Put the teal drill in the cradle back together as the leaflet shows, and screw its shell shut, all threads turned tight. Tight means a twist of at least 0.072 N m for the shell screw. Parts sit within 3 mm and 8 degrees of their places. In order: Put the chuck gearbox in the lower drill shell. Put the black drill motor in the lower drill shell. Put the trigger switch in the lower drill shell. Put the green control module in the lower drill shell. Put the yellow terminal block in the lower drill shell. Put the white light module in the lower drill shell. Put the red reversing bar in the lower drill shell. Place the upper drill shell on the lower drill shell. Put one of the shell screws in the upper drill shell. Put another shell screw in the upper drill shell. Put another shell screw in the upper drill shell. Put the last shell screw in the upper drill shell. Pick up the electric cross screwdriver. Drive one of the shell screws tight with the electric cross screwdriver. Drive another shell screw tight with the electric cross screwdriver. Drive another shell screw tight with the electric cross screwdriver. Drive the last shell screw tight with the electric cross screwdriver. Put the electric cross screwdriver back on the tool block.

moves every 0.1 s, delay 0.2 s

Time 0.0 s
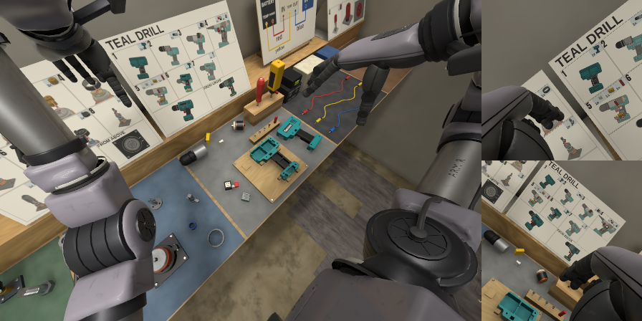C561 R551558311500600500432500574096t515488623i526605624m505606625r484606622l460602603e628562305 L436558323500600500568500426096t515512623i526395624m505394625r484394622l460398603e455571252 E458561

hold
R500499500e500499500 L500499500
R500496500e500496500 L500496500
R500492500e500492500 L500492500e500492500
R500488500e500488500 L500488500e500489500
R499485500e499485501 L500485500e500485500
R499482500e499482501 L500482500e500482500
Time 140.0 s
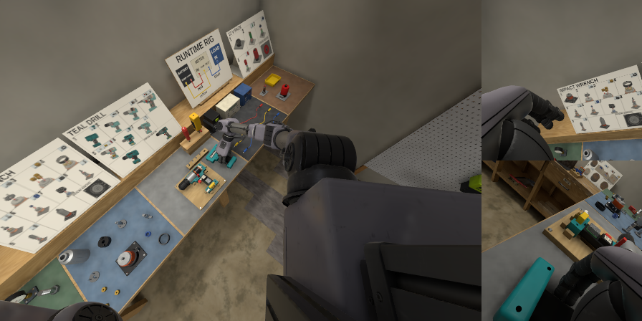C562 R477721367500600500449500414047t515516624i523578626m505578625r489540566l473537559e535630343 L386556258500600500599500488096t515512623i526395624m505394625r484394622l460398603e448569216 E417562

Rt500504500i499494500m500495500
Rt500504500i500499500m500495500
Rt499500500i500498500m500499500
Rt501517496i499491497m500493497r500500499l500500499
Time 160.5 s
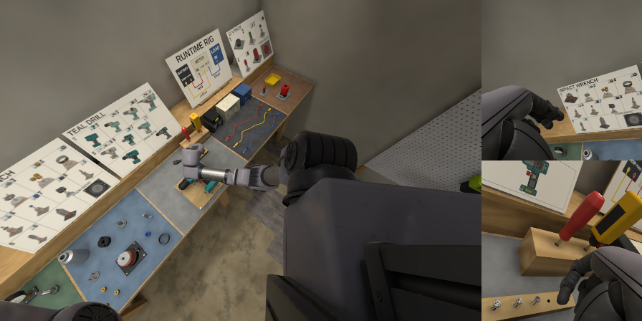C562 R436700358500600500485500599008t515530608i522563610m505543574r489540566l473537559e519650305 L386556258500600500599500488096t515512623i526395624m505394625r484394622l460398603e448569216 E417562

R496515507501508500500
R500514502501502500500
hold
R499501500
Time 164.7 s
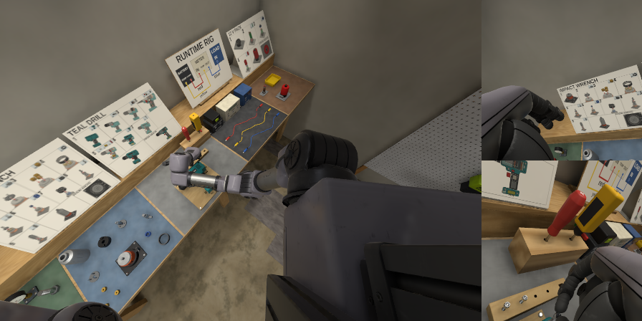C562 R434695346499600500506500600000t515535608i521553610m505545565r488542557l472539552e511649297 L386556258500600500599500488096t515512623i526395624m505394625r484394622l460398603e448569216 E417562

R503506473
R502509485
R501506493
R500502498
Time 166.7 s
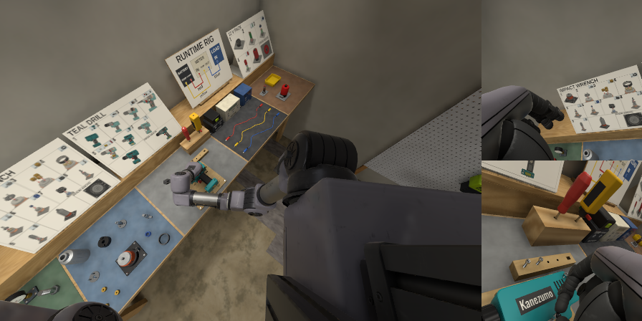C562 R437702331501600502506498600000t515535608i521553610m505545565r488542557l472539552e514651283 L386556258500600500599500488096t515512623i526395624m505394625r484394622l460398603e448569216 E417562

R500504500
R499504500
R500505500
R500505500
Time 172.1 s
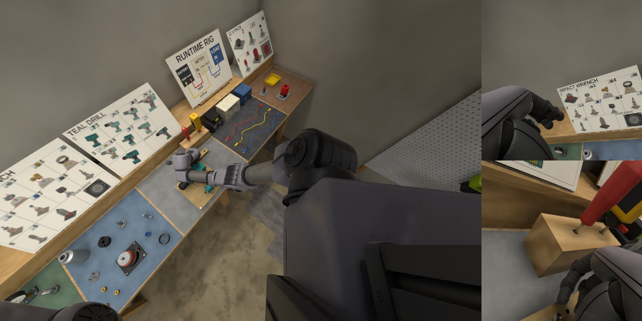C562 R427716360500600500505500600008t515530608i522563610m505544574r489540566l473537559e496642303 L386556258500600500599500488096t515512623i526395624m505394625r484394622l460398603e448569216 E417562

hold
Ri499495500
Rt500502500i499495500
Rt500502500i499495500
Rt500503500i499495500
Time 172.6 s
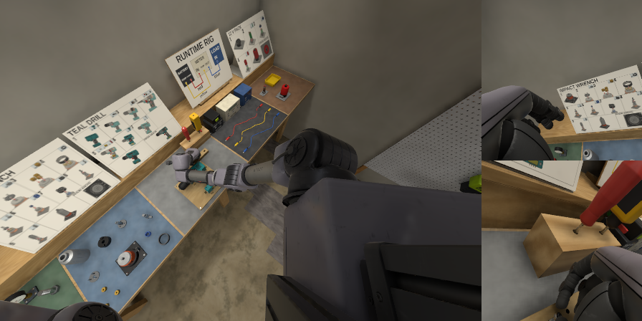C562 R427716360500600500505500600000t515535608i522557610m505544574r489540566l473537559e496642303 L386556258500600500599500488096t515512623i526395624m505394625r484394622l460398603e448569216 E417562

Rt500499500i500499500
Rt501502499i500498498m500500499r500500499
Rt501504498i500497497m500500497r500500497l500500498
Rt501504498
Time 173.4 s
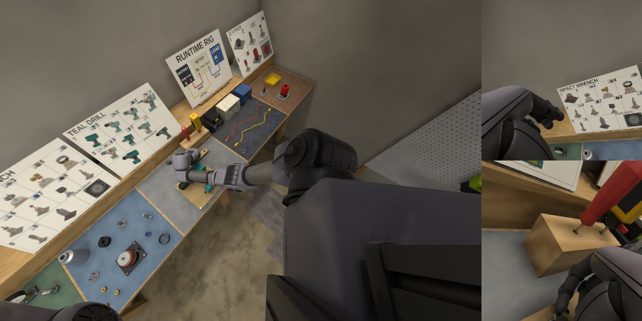C562 R427716360500600500505500600000t515536608i521554609m505544570r489540562l473537556e496642303 L386556258500600500599500488096t515512623i526395624m505394625r484394622l460398603e448569216 E417562

R500498500
R500485500m500500497r500501498l500501498
R501471499500499500500
R504462494500494500500
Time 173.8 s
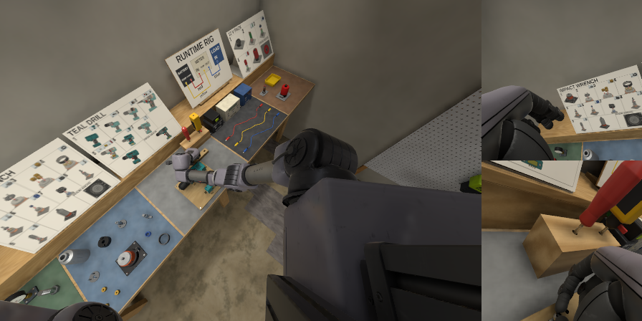C562 R427713360500600500505500600000t515536608i521554610m505544567r489540559l473538554e497642303 L386556258500600500599500488096t515512623i526395624m505394625r484394622l460398603e448569216 E417562

R508461486500488500500m500501499r500501499l500501499
R514470475500478500500
R519483466499470499500
R522493462499466499500
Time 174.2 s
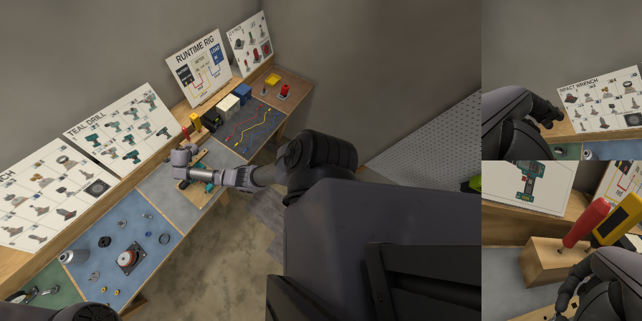C562 R429699356499600501492499600000t515536608i521554610m505544565r488541558l473539553e506646303 L386556258500600500599500488096t515512623i526395624m505394625r484394622l460398603e448569216 E417562

R522497463499466500500
R522499463499466500500
R522500462500465500500
R521500461499465500500
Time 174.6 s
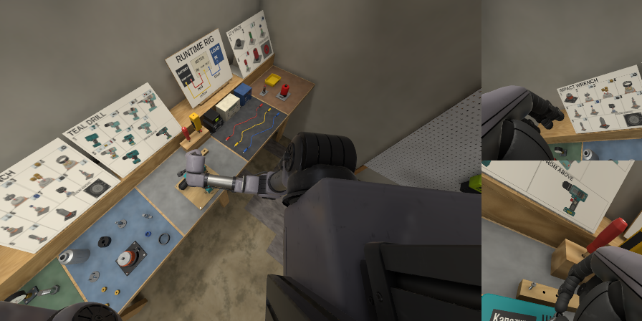C562 R440695338500600500440500580000t515536608i521554610m505545565r488542558l473539552e533653297 L386556258500600500599500488096t515512623i526395624m505394625r484394622l460398603e448569216 E417562

R521500462499466500500
R520501466499468500500
R517503470499473500500
R512506479499480501500
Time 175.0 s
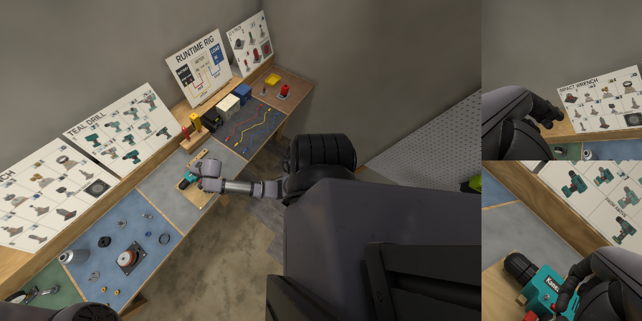C562 R449695322501600501409500542000t515536608i521554610m505545565r488542558l473539552e549652293 L386556258500600500599500488096t515512623i526395624m505394625r484394622l460398603e448569216 E417562

R507509487499488500500
R503507495499495500500
hold
R500501500499500500500
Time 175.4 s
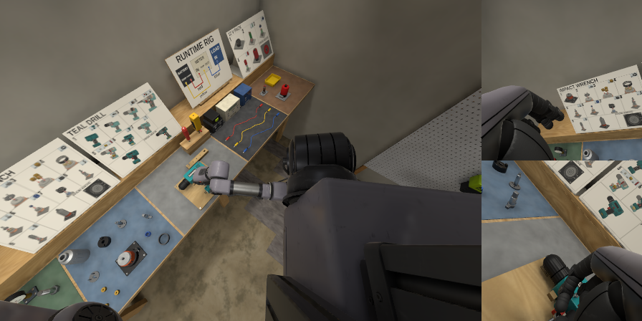C562 R452698316500600501403500523000t515536608i521554610m505545565r488542558l473539552e554652291 L386556258500600500599500488096t515512623i526395624m505394625r484394622l460398603e448569216 E417562

R500500500
R500500500
R500505500
R499509501
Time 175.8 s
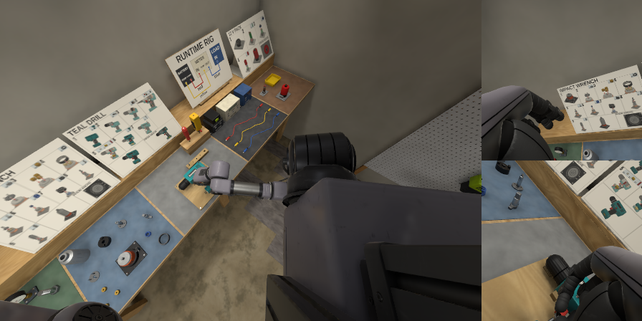C562 R452698316500600500403500523000t515536608i521554610m505545565r488542558l473539552e554652292 L386556258500600500599500488096t515512623i526395624m505394625r484394622l460398603e448569216 E417562

R499507501
hold
hold
hold
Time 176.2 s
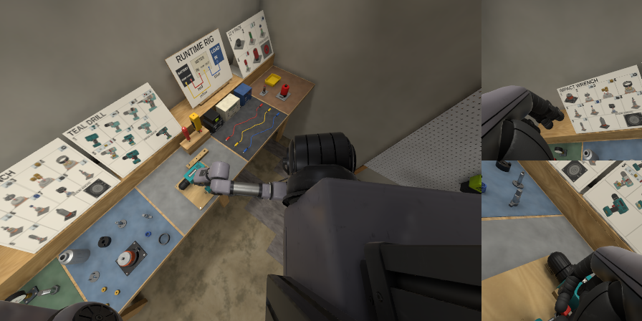C562 R452701316500600500403500523000t515536608i521554610m505545565r488542558l473539552e554652292 L386556258500600500599500488096t515512623i526395624m505394625r484394622l460398603e448569216 E417562

hold
R501501500
R501502500
R500503500
R500504500
R500504500
R500505500
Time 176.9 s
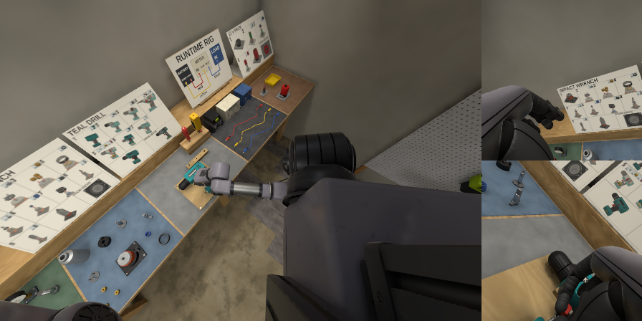C562 R452702316500600500403500523000t515536608i521554610m505545565r488542558l473539552e554652292 L386556258500600500599500488096t515512623i526395624m505394625r484394622l460398603e448569216 E417562

R500505500
R500505500
R500505500
R500505500
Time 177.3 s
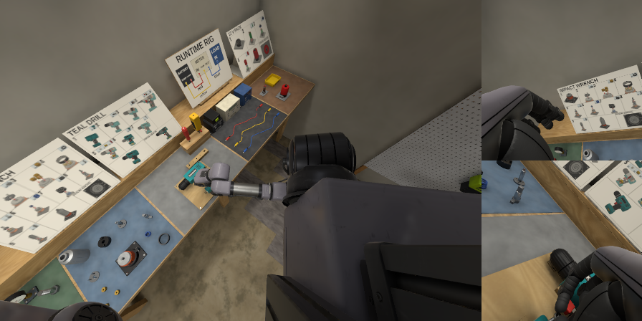C562 R452703316500600500403500523000t515536608i521554610m505545565r488542558l473539552e554652291 L386556258500600500599500488096t515512623i526395624m505394625r484394622l460398603e448569216 E417562

R500504500
R500505500
R500505500
R500505500
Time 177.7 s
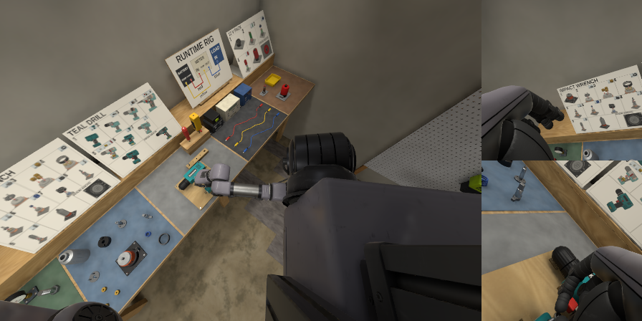C562 R452705316500600500403500523000t515536608i521554610m505545565r488542558l473539552e554652291 L386556258500600500599500488096t515512623i526395624m505394625r484394622l460398603e448569216 E417562

R500505500
hold
R500501500
hold
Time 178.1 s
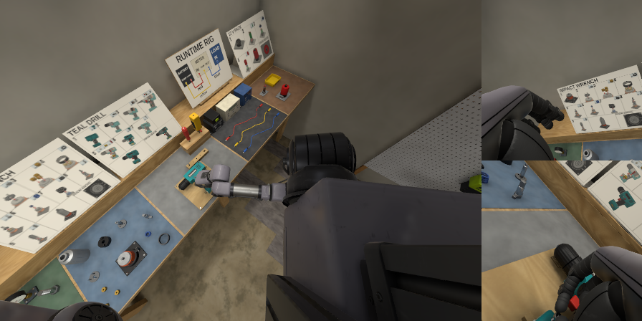C562 R452708316500600500403500523000t515536608i521553610m505545565r488542558l473539552e554652291 L386556258500600500599500488096t515512623i526395624m505394625r484394622l460398603e448569216 E417562

hold
Rt500502499i500498499
Rt500499500i500499500
Ri500501500
Rt500499500
Rt500499500i500503500
Rt500496500i500507500m500499504r500499504l500499503
Rt500494500i501508500m500500506r500499505l500499505
Rt500496500m500500506r500499506
Rm500500505r500499505l500499504
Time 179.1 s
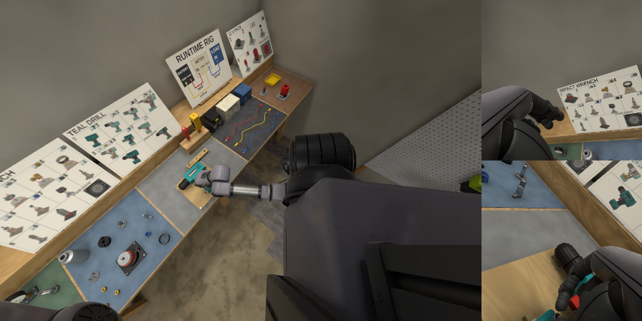C562 R452708316500600500403500523002t515534609i522556610m505544566r488541558l473539553e554652291 L386556258500600500599500488096t515512623i526395624m505394625r484394622l460398603e448569216 E417562

Rm500499504
hold
Rl500500501
hold
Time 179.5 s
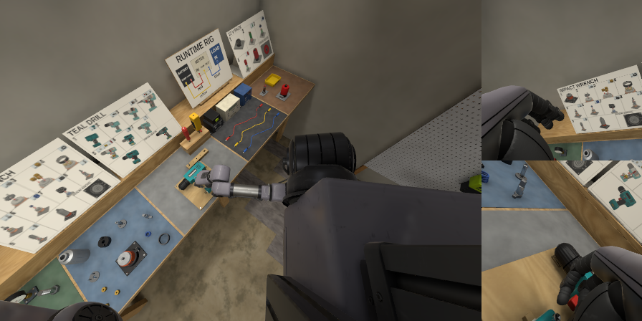C562 R452708316500600500403500523008t515530609i522562610m505543574r489540566l473537559e554652291 L386556258500600500599500488096t515512623i526395624m505394625r484394622l460398603e448569216 E417562

hold
R499486502500499500500
R495474507500498500500
R483476523500494500500
R470487538500490500500
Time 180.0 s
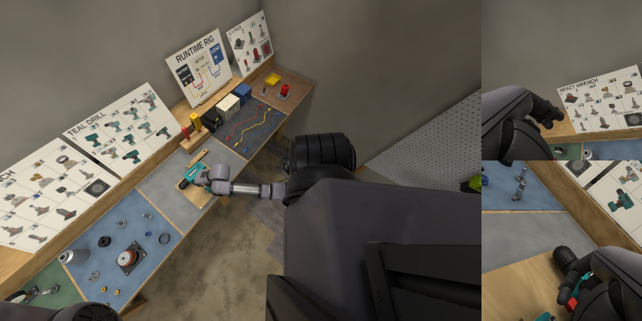C562 R451702318500600500402500521008t515530609i522562610m505543574r489540566l473537559e554651294 L386556258500600500599500488096t515512623i526395624m505394625r484394622l460398603e448569216 E417562

R463494548500488500500
R462499551500487500500
R464501550500488500500
R467503546500489500500
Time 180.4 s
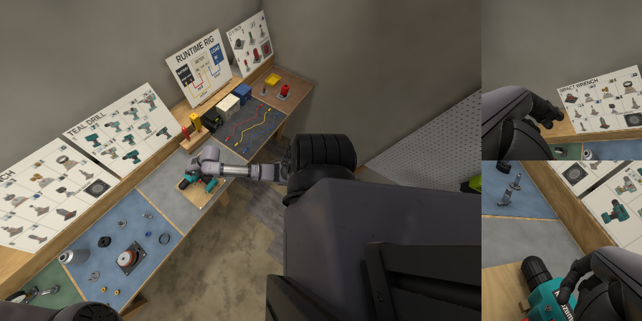C562 R439699334500600500400500507008t515530609i522562610m505543574r489540566l473537559e544649310 L386556258500600500599500488096t515512623i526395624m505394625r484394622l460398603e448569216 E417562

R470505540500490501500
R477507531500492501500
R488512517500495500500
R495515507
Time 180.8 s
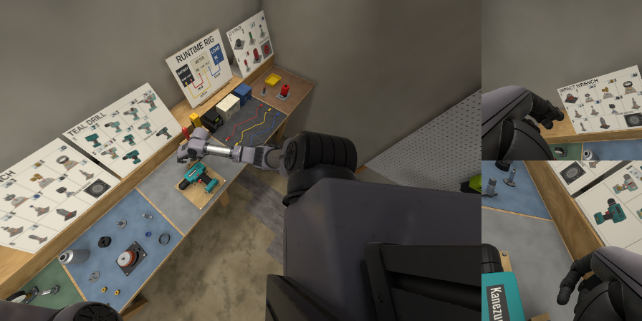C562 R425701353500600499400500491008t515530609i522562610m505543574r489540566l473537559e524642324 L386556258500600500599500488096t515512623i526395624m505394625r484394622l460398603e448569216 E417562

R499511501
hold
hold
hold
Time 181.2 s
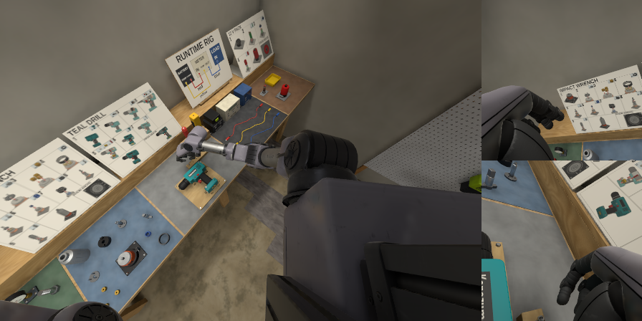C562 R423705356500600500401500488008t515530609i522562610m505543574r489540566l473537559e517640325 L386556258500600500599500488096t515512623i526395624m505394625r484394622l460398603e448569216 E417562

R497510498
R494519496
R493520495
R496517498
R498513499501500501500
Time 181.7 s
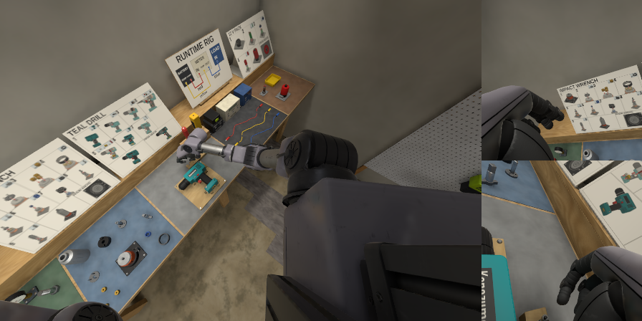C562 R422710355500600499401500488008t515530609i522562610m505543574r489540566l473537559e514641323 L386556258500600500599500488096t515512623i526395624m505394625r484394622l460398603e448569216 E417562

R500510500
R500505500
hold
hold
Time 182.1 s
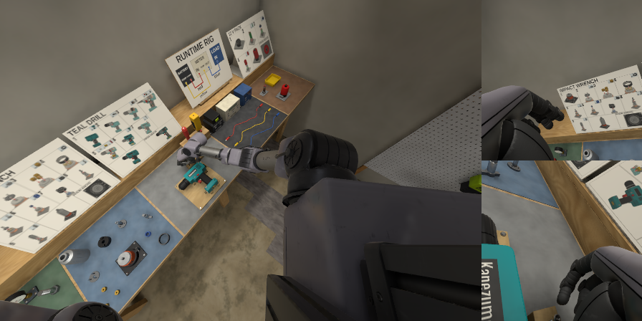C562 R421716354500600500401500488008t515530609i522562610m505543574r489540566l473537559e510641321 L386556258500600500599500488096t515512623i526395624m505394625r484394622l460398603e448569216 E417562

R500500500
Rt501502500i500498500
Rt500505500i499495500
hold
Rt500504500i500495500
Rt500503500i499495500
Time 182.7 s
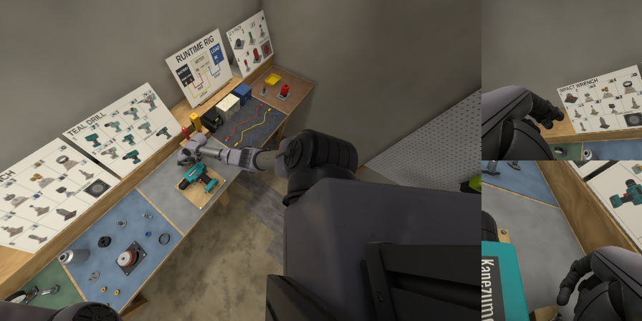C562 R420716354500600500401500488006t516532609i522561610m505543574r489540566l473537559e510641321 L386556258500600500599500488096t515512623i526395624m505394625r484394622l460398603e448569216 E417562

Ri499495500
Rt500503500i499495500
Rt500500499i500499499
Rt501503498i500497498m500500498r500500499l500500498
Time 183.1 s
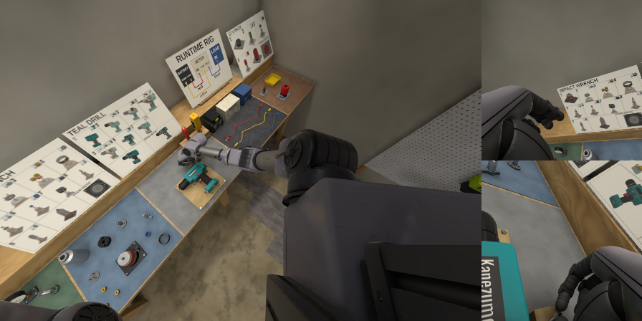C562 R420716354499600500401500488000t515536609i522554610m505543574r489540566l473537559e510641321 L386556258500600500599500488096t515512623i526395624m505394625r484394622l460398603e448569216 E417562

Rt501504497i500497497m500500497r500500497
Rt501505498i500496498m500500497l500500497
Rm500500497r500500497
Rm500500497r500500497l500500498
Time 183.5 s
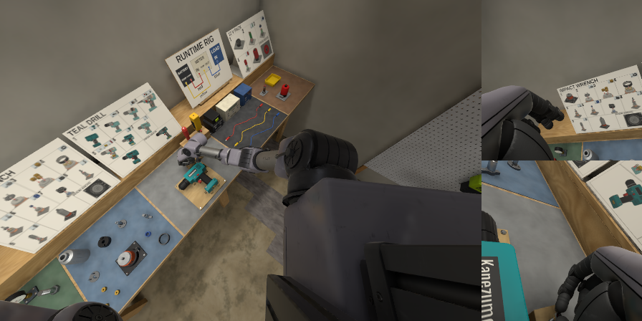C562 R420716354500600500401500488000t515536608i521553610m505543572r489540565l473537558e510641321 L386556258500600500599500488096t515512623i526395624m505394625r484394622l460398603e448569216 E417562

Rm500500497l500500498
Rm500500497r500500497l500500498
hold
Rm500500497r500501498l500501498
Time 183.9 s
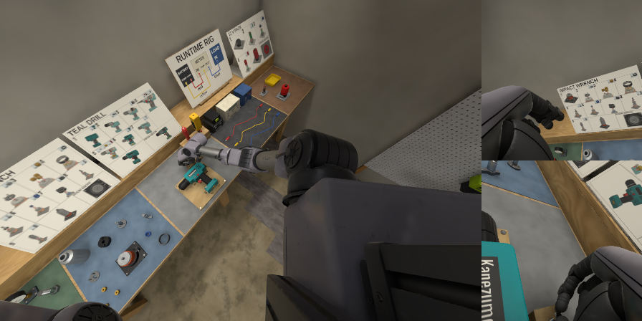C562 R420716354500600500401500488000t515536608i521554610m505543567r489540560l473537555e510641321 L386556258500600500599500488096t515512623i526395624m505394625r484394622l460398603e448569216 E417562

R500498500
R500487500
R501474500m500501499r500501499l500501499
R505464498
R510462494
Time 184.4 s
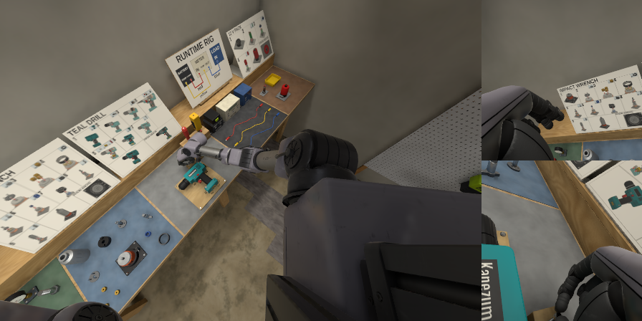C562 R420712354499600500401499488000t515536608i521554610m505543565r488541558l473538553e513641322 L386556258500600500599500488096t515512623i526395624m505394625r484394622l460398603e448569216 E417562

R520470487
R529479480
R536489476499500499500
R537496475
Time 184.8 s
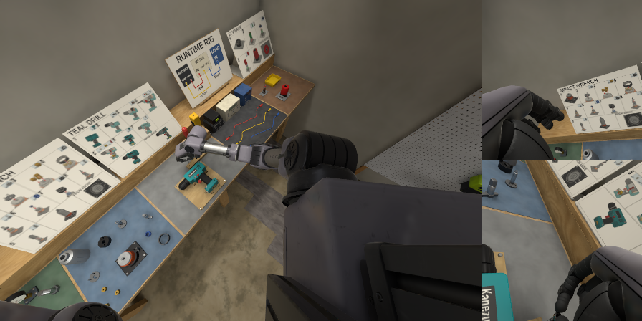C562 R425699352499600501401499488000t515536608i521554610m505544564r488542557l473539552e524642325 L386556258500600500599500488096t515512623i526395624m505394625r484394622l460398603e448569216 E417562

R538499475
R539500475
R539500475
R537500476
